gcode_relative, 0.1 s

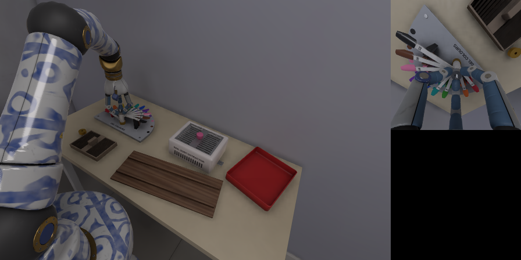R 427 428 834, 0 -1 -100, -53 85 -1, 19, tips 0 -16 147, 15 9 146, -15 9 146. Base. Camera 150 -260 1323, 57 52 -64, 72 -69 9

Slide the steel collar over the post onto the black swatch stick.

G91 G1 X0.0 Y0.0 Z0.0 A0.0 B0.0 C0.0 S20.8
M100 (index) 0.4 1.1 0.3
M100 (middle) -0.1 1.2 0.1
